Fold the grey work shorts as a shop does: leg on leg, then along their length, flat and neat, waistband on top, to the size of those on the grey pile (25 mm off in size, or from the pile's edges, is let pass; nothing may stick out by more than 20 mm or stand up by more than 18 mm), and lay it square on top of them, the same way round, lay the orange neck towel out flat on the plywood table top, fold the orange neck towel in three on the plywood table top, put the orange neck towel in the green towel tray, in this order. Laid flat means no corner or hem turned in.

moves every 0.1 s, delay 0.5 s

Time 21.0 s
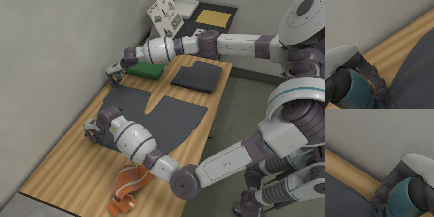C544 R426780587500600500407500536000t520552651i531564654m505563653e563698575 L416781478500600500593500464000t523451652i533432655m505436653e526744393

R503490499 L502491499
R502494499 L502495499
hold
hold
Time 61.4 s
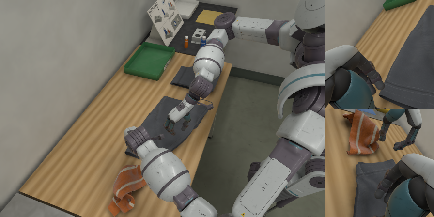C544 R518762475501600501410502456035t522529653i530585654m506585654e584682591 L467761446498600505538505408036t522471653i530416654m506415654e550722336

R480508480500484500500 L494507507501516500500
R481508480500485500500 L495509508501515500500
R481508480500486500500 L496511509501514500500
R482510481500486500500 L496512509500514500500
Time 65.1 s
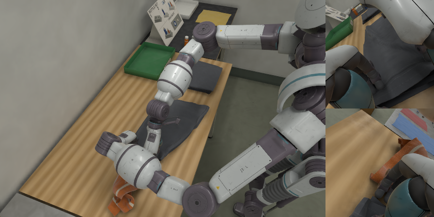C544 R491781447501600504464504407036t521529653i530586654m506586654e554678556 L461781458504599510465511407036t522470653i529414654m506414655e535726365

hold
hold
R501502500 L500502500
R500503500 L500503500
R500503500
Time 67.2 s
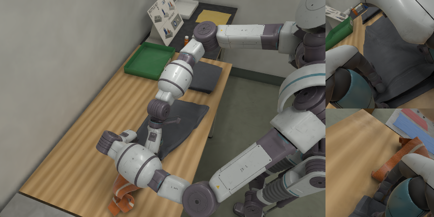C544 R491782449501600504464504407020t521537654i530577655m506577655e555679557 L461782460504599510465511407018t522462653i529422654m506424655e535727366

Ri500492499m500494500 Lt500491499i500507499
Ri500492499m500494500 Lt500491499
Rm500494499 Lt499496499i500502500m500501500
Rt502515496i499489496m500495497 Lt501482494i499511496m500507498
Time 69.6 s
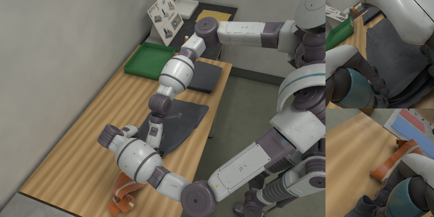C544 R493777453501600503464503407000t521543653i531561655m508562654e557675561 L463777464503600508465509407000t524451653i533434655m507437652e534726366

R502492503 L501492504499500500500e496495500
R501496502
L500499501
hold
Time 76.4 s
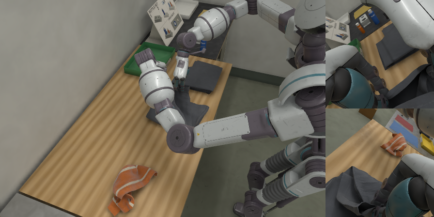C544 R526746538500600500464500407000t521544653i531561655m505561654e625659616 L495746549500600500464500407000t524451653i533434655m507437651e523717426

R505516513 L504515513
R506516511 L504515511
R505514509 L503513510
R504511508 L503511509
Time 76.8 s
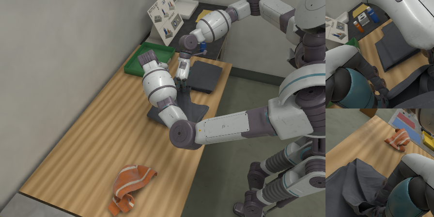C544 R529754545500600500464500407000t521544653i531561655m505561654e630661617 L498754557500600500464500407000t524451653i533434655m507437651e526719432

R502506505 L501507505
R501502501
R500500499
hold
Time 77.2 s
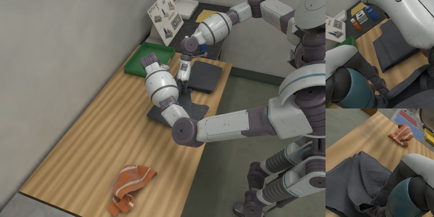C544 R531761551500600500464500407000t521544653i531561655m505561654e633665618 L500760562500600500464500407000t524451653i533434655m507437651e529720437

hold
hold
R502502503 L500501503
R503505506 L501504506
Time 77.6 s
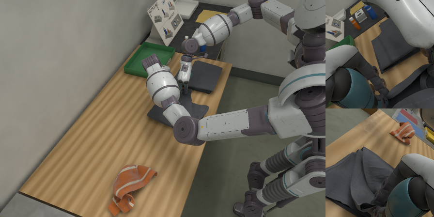C544 R532764553500600500464500407000t521544653i531561655m505561654e634666618 L501764565500600500464500407000t524451653i533434655m507437651e530721439

R504509508e502500500 L503508510
R505510510 L503510511
R505512512 L503511512
R506514512 L503513512
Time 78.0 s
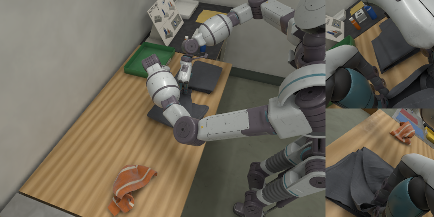C544 R532764553500600500464500407000t521544653i531561655m505561654e634666618 L501764565500600500464500407000t524451653i533434655m507437651e530721439

R507515511 L504513512e503498510
R506514511 L503513511e499494508
R506514510 L503513510e495491506
R506514509 L502513509e494490505
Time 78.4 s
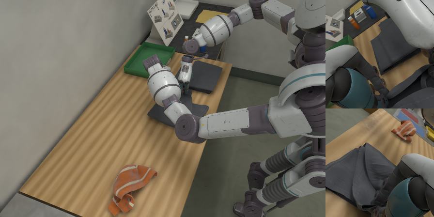C544 R534767557500600500464500407000t520544653i531561655m505561654e635666618 L503767569500600500464500407000t524451653i533434655m507437651e532721442

R505512507 L501511508e495491504
R504510505 L500508506e497493504
R503506502 L500504503e499496503
Rm502489494 L499502501e499499501
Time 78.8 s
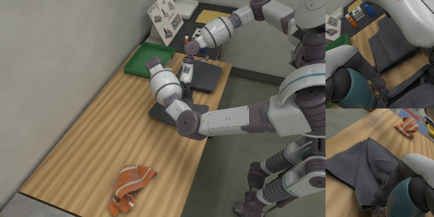C544 R536773562500600500464500407000t520544653i531561655m505561654e637668618 L505773573500600500464500407000t524451653i533434655m507437651e533720446

hold
hold
R501500500
hold
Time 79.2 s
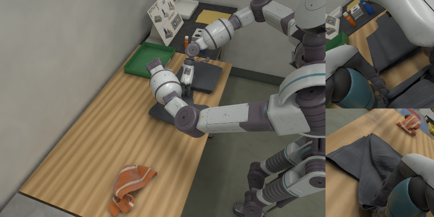C544 R538778565500600500464500407000t520544653i531561655m505562654e638671618 L506778576500600500464499407000t524451653i533434655m507437651e532717448

hold
hold
hold
hold
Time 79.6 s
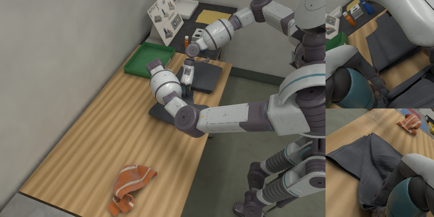C544 R537778565499600500464500407000t520544653i531561654m509562655e638671618 L506778576500600500464500407000t524451653i533434655m507437651e531717448

hold
R502500500t505533487i498478490m498489494 L499499500t502467485i495521490m500504498
R502500501t504520493i499492496m498498497 L499499501t500482492i497510495m499497500e496494500
R502501502t502501499i500510500m498512500 L500499502t497503498i494494499m499487503e494491501
R501500502t502492500i500518500m500514500 L500499503t497514500i493486500m499483503e494490501
R501501502t503489501i499522501m500516500 L500500503t499517501i496486500m500485503e495493501
R500500502t501490501i500512500m500510500 L501500502t499515501m500493501e496493501
R500500502t500497500i500502499m500504500 L501500502t500506500i500497500e496493501
R500499502i500498499 Lt500499500e496493501
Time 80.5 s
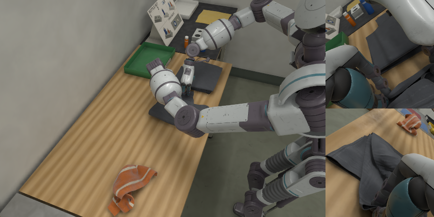C544 R538778565500600500464500407000t519545653i530563655m506564654e638670618 L506778577500600500464500407000t523449653i535433654m506436651e530715448

R501500502 L501501502
R501500502i500499500
L501499502
hold
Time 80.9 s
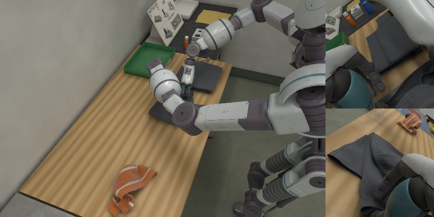C544 R538778566500600500464500407026t522535653i530583655m506581654e639670618 L506778578500600500464500407027t521467653i529418654m506419655e529712449

hold
hold
hold
hold
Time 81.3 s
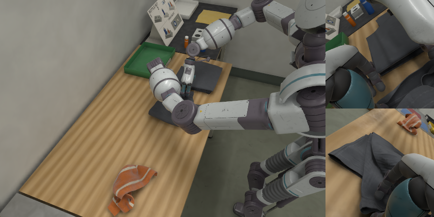C544 R539778567500600500464500407025t521535653i530581654m506581654e639670618 L506778578500600500464500407025t522465653i530419654m506419655e528711449

hold
R500499501 L501500500
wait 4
R500498500 L500499502e498496502
R500495501 L501498503e496492503
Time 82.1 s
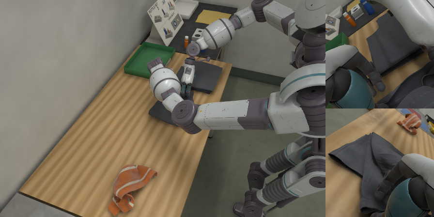C544 R539778567500600500464500407025t521535653i530580654m506581654e639670618 L507778579500600500464500407025t522465653i530419654m506419655e528711449

R501493502 L501496504e495490503
R501493502 L502494503e495491502
R501492502 L502493502e496493501
R500491502 L501490502e496495500
R501490501 L500488501e496495500
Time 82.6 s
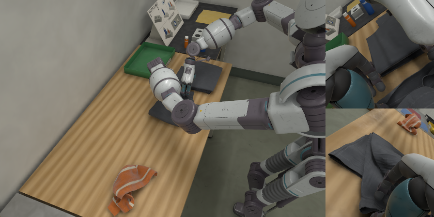C544 R539777567500600500464500407025t521535653i530580654m506581654e640670618 L507777579500600500464500407025t522465653i530419654m506419655e528710450

R501490501 L500487500
R500487502 L499484498
R501488502 L498482495
R502486501 L493476486
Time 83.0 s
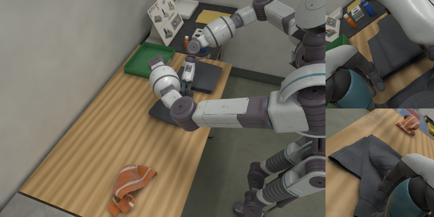C544 R539774568500600500464500407025t521535653i530580654m506581654e641668618 L507774580499600500464500407025t521464653i530419654m506419655e526706450

R502484501 L488469475
R502482500e505490502 L484466465500500499500
R502484499 L483470459e480489461
R502487500 L483480459
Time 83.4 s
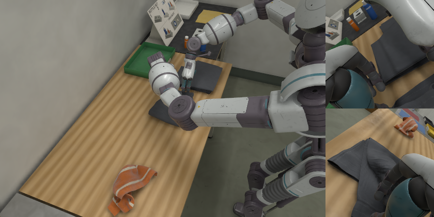C544 R539770569500600500464500407025t521535653i530580654m506581654e642667619 L507769580499600500464500407025t521464653i530419654m506419655e524705449

R502491500 L483489462
R503494501 L484497464
R503494501 L484498464e496506469
R502493501 L484498463
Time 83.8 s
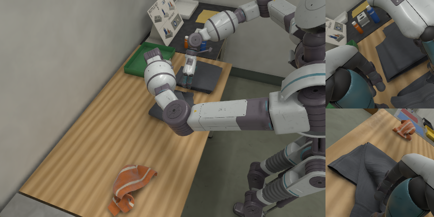C544 R540763569499600500464500407025t521535653i530580654m506581654e645665620 L503757569499600500464500407025t521464653i530419654m506419655e518702439

R502494500 L484498462
R502494500 L483498462
R502495500 L484498463
R502496500 L484499463
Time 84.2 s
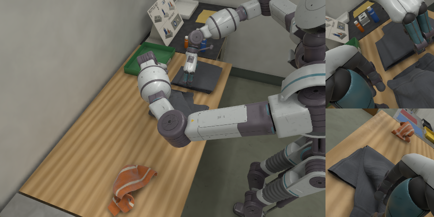C544 R541759569500600500464500407025t521535653i530580654m506581654e647662620 L495752552500600501464500407025t521464653i530419654m506419655e513701421

R502496500 L484499463
R502496500 L484499463e498496470
R502496500 L485500463e499495470
R502497501 L485499464
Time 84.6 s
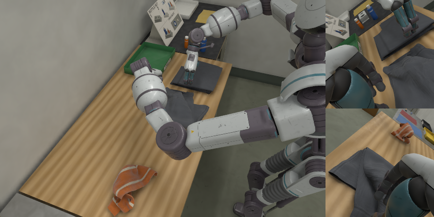C544 R542757569500600500464500407025t521535653i530580654m506581654e649661620 L488752536500600501464501407025t521464653i530419654m506419655e512702407

R502497501 L485500464
R502498500 L485500465
R502498500 L485499466
L486499468
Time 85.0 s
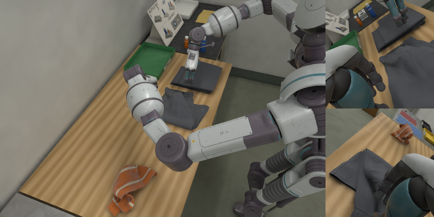C544 R543755569500600500464500407025t521535653i530580654m506581654e650661620 L482751521500600500464500407025t521464653i530419654m506419655e512701394

R501499500 L487501468e502495477
R501499499 L487500468
R502499500 L487499470
L488500471
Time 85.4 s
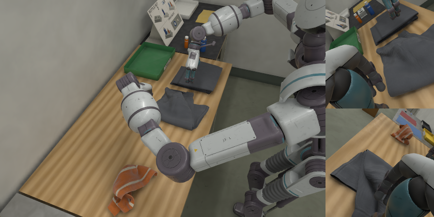C544 R544754569500600500464500407025t521535653i530580654m506581654e651660620 L476751507500600501464501407025t521464653i530419654m506419655e513701384

R502500500 L489501474
L493500484
R500500500 L497500494
hold
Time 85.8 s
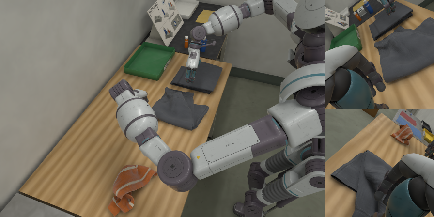C544 R544753569500600500464500407025t521535653i530580654m506581654e651660620 L471751495500600501464500407025t521464653i530419654m506419655e514700376

hold
R499501499500504500500t500497500i500503500m500503500
R497502498500508500500t500493500i500507500m500506500
R497503498500511500500t500490500i500510500m500509500
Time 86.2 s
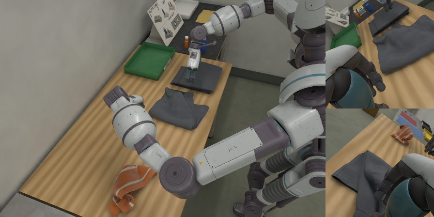C544 R545753569500600500464500407025t521535653i530580654m506581654e652660620 L468751486500600501464501407025t521464653i530419654m506419655e515699370

R496503499500513500500t500490500i500510500m500510500
R496504499500514500500
R495504498500514501500
R495504497500515501500e504496500
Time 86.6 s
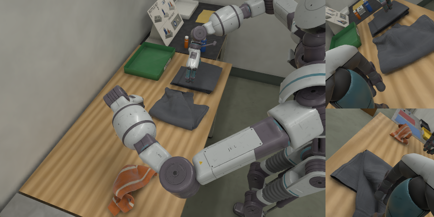C544 R544754569500600500461500408028t521534653i530582654m506582654e652660620 L468751487500600500464500407025t521464653i530419654m506419655e515699370

R495504497500516501500
R495504497500517500500
R495505498500517500500
R494504498500518501500
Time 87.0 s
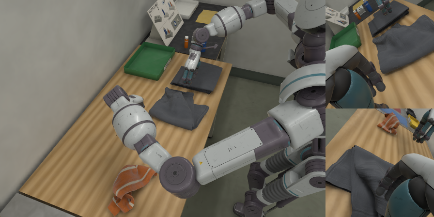C544 R543755568500600500445500417049t521523653i530593654m506593654e654660621 L468751486500600500464500407025t521464653i530419654m506419655e515699370

R494505497500518501500
R494505497500519500500
R494505497500519500500
R494505497500519501500e498502500
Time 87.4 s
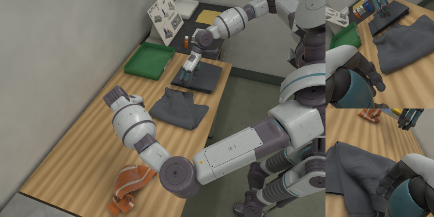C544 R540757567501600500425501434050t521523653i530593654m506594654e656659621 L468751486500600500464500407025t521464653i530419654m506419655e515699370

R494506496500519501500
R494505497500519500500
R494505497500519500500
R494504497500519501500
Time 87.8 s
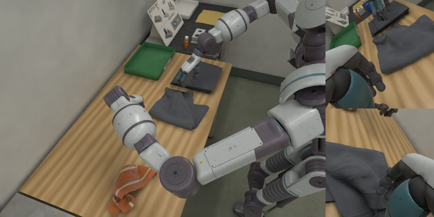C544 R538759566501600500412501453050t521523653i530593654m506594654e656660621 L468751486500600500464500407025t521464653i530419654m506419655e515699370

R494505497500518501500
R495505498500517500500
R494505498500517500500
R495504498500516501500e488508498
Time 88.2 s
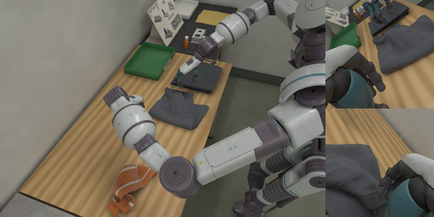C544 R535762565501600500402501482050t521523653i530593654m506594654e654663620 L468751486500600500464500407025t521464653i530419654m506419655e515699370

R495504497500515501500
R496504498501514500500
R496503498501513500500
R496503498500511500500
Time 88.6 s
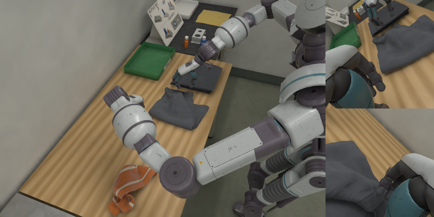C544 R533764564500600500400500507050t521523653i530593654m506594654e651668620 L468751486500600500464500407025t521464653i530419654m506419655e515699370

R496503498500510500500
hold
hold
R500500500500500500500
